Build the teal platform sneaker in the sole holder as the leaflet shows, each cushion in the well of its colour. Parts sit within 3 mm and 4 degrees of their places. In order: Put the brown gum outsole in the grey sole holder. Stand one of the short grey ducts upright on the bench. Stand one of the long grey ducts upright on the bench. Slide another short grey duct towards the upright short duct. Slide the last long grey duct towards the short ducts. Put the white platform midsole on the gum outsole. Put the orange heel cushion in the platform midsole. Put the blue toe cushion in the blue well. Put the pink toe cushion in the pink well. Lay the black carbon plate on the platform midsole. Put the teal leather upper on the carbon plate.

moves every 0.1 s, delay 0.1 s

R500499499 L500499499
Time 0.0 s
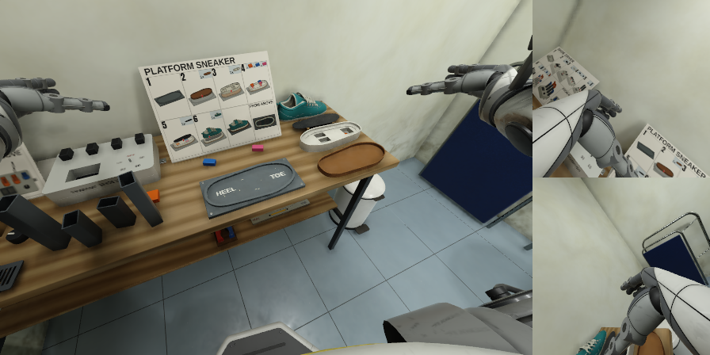C546 R584542359458530586589496545104t509490633i525612635m507613635r489613631e643582273 L412541340532532589594505465104t509510633i525388635m506387635r489387631e357582267

Lt500502500i500498499m500499500
Lt499509497i500488495m500493497r500497499
Lt498519490i500479487m500484490r500492495
Lt497524485i500475480m500476483r500482488
Lt498520486i500481482m500478482r500475481
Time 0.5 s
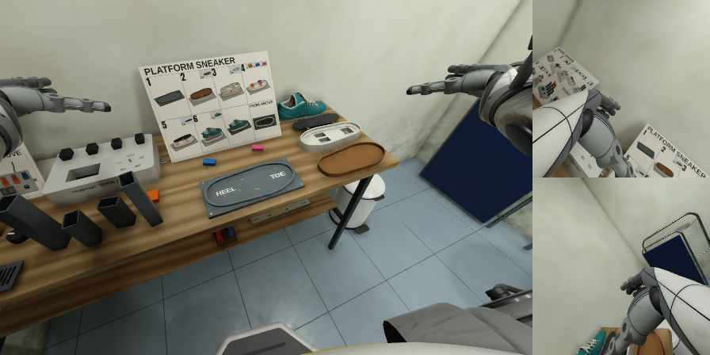C546 R584542359458530586589496545104t509490633i525612635m507613635r489613631e643582273 L412541340532532589594505465104t508519630i525376630m507380632r489384630e357582267

Lt499512490m500488488r500482486
Lm500493492
Lt500502498m500497497r500495494
Li500501501m500499500r500499498
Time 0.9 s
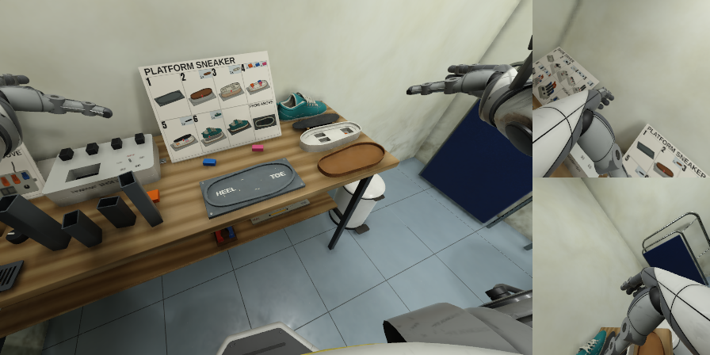C546 R584542359458530586589496545104t509490633i525612635m507613635r489613631e643582273 L412541340532532589594505465104t506539615i525358612m507359614r488360612e357582267

R499493498 L505502501499502500500t500498501i500505505m500505505r500506505e499497500
R499484498 L513505506497504501500t501494504i500508508m500508508r500510510e497488503
R500473499 L524509511495508502500t501492507i500511509m500510509r500511510e496479506
R500463499 L534513516493511503500t501489509i500511509m500511509r500511509e497471511
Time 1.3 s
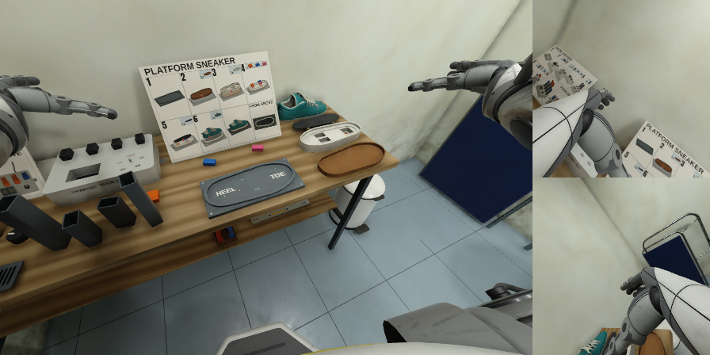C546 R584539359458530586589496545104t509490633i525612635m507613635r489613631e643579275 L415542341534534588593505462104t506537616i525362617m507362617r489364615e356579268

R499460499 L540516517491513504500t501488508i500511509m500511509r500506504e504476519
R500463499 L544517516490515505500t501489506i500505504m500505504r500505504
R500469499 L548518514490515505500i500506503m500505503r500504503
R499476498 L549518512491515506500t499498502m500501500r500503502
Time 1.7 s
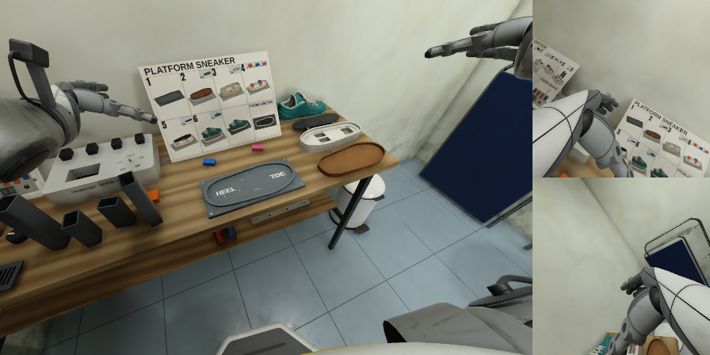C546 R584524359458530586589496545104t509490633i525612635m507613635r489613631e645564280 L432549348546546576584504446104t507524626i525374627m507374628r489374623e358570276

R499485498 L550517509492515507500t498496502i500508504m500504501
L551517506492515507500t499507497i500501502m500502502e528502532
L551517504492515507500t500502498e531503531
L552517501493514507500t500503497i500498499m500500501e532502530
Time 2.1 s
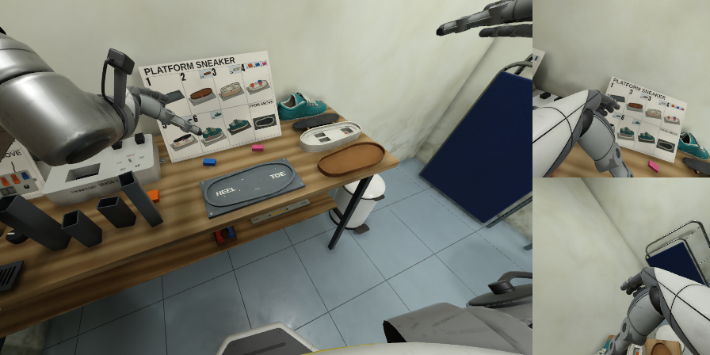C546 R584517359458530586589496545104t509490633i525612635m507613635r489613631e645557281 L456559352556561556568504427104t507522628i525379630m506378629r489377626e373570294

R499499499 L552518499493514507500t500499499e533501529
L551518498493514507500t500498501e535500528
L551516496494514507500t499490504i500506502m500504501e537498526
L552515495495514508500t500498501i500499500m500501500e538497524
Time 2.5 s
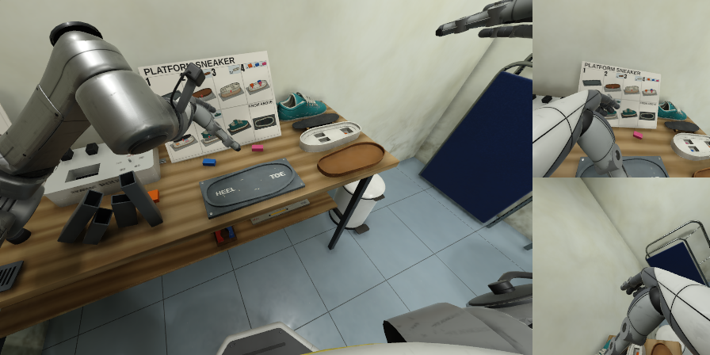C546 R584517359458530586589496545104t509490633i525612635m507613635r489613631e645557281 L476566352558571540554503416104t507522627i525379629m506378630r489377626e384570303

L553515494496514508500t499499500i500501500m500501500e539497522
L553516495496514508500t499491502i500503501m500502500e541497520
L553516494496513509500t500501499i500498499m500498500e543498519
L552516493497513509500i500497499
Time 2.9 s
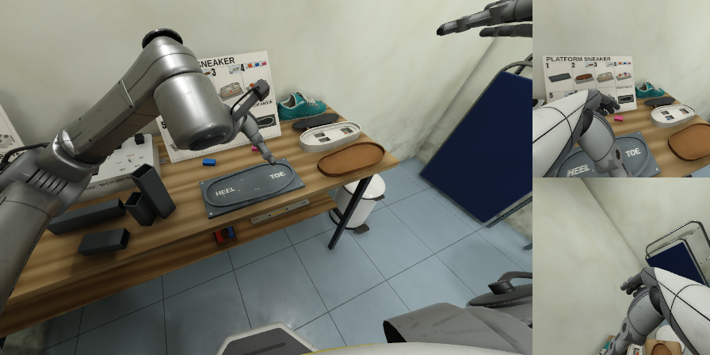C546 R584517359458530586589496545104t509490633i525612635m507613635r489613631e644557281 L501575350554582521534502406104t508514630i525382631m506380630r489377626e405568315

L553515491498513508500
L552515488498513508500
L552514486498512508500
L552514484499512508500e544478510
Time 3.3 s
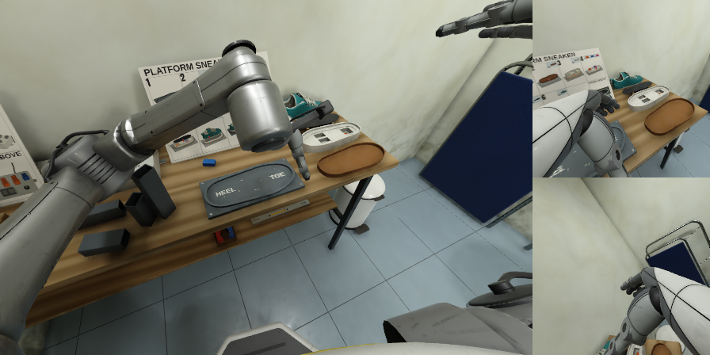C546 R584518359458530586589496545104t509490633i525612635m507613635r489613631e644558281 L523583345545589508515501401104t508519628i525378629m506378630r489377626e424564320

L551513481500512507500e543466508
L550513479500511507500e546475504
L549512477500511507500
L548512476500510507500
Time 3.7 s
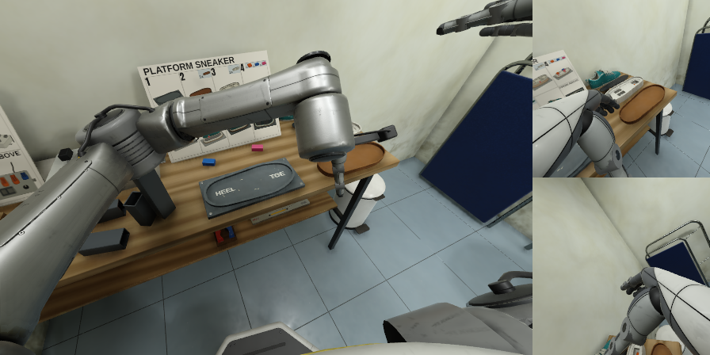C546 R584517359458530586589496545104t509490633i525612635m507613635r489613631e644557281 L545589338535594500498501400104t508519628i525378629m506377630r489377626e444554322

L544510477500509506500e547489495
L538509478500508504500e539478495
L529506482501506503500e532476494
L521503487501505502500e524477494
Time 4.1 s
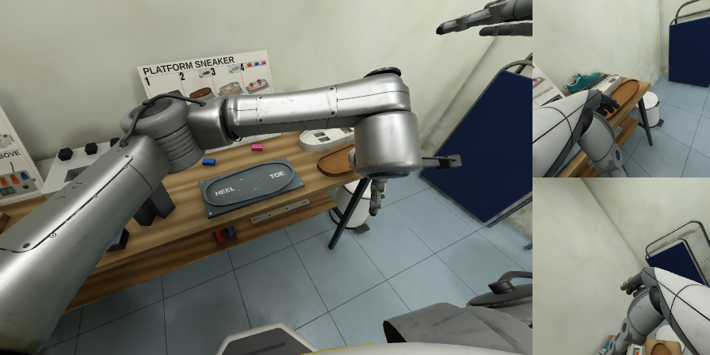C546 R584517359458530586589496545104t509490633i525612635m507613635r489613631e644556281 L560593329526596496487500401104t508519628i525378629m506377630r489377626e457548321

L513502491500503501500e516483495
Le506494498
hold
hold
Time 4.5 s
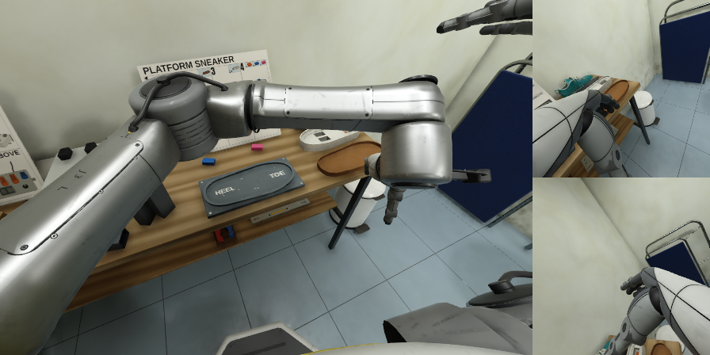C546 R584517359458530586589496545104t509490633i525612635m507613635r489613631e644556281 L567594326524597496483500402104t508519628i525378629m506377630r489377626e464541319

hold
hold
hold
R499498498 L499498498
hold
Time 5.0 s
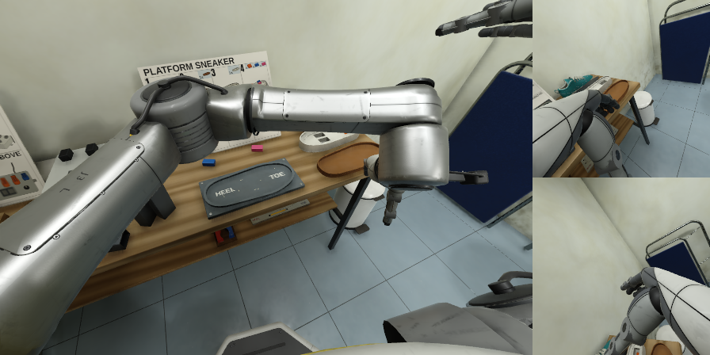C546 R584517359458530586589496545104t509490633i525612635m507613635r489613631e644557281 L567595326524597496483500402104t508519628i525378629m506377630r489377626e464542319

hold
hold
R499499498 B500498502
B499492507
L500499499 B498485515
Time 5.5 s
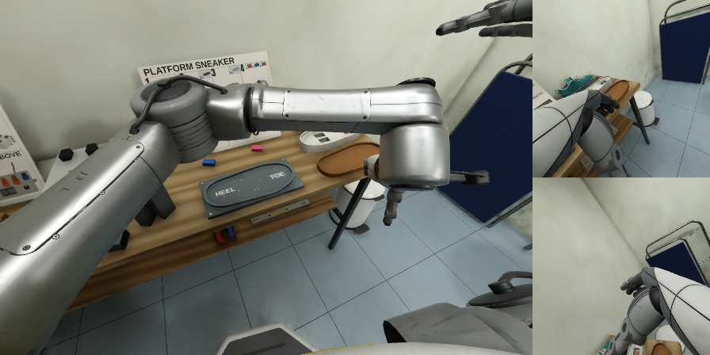C546 R584517359458530586589496545104t509490633i525612635m507613635r489613631e644557281 L567595326524597496483500402104t508519628i525378629m506377630r489377626e464542319

B498477523
B497469529
B497462535
B497456541
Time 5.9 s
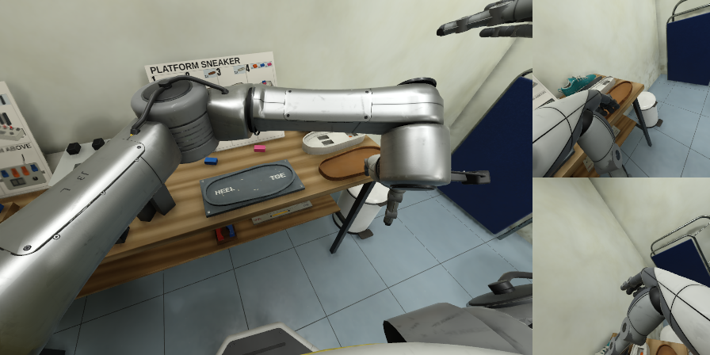C546 R584517359458530586589496545104t509490633i525612635m507613635r489613631e645558281 L567595326524597496483500402104t508519628i525378629m506377630r489377626e465542319

B497451547
B496447551
B496444554
B496441557
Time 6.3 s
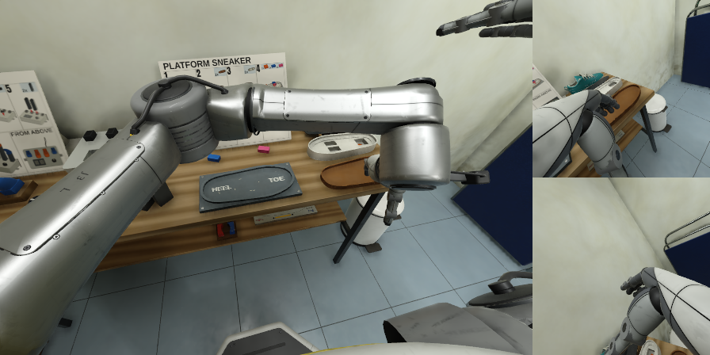C546 R584517359458530586589496545104t509490633i525612635m507613635r489613631e644557281 L567595326524597496483500402104t508519628i525378629m506377630r489377626e464542319

B496439558
B496438558
B496439558
B496442556
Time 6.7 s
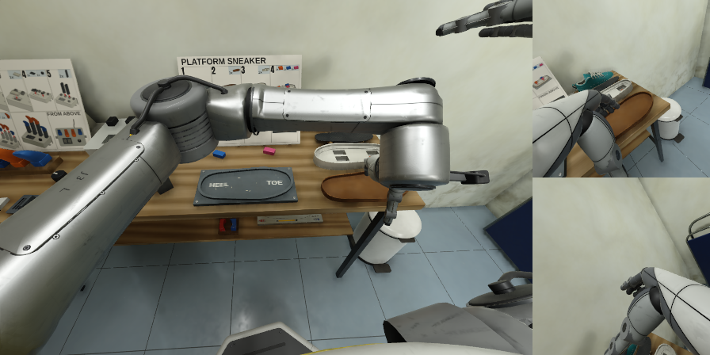C546 R584517359458530586589496545104t509490633i525612635m507613635r489613631e644557281 L567595326524597496483500402104t508519628i525378629m506377630r489377626e464542319

B497445553
B497448549
R498498499 B497453545
B497459540
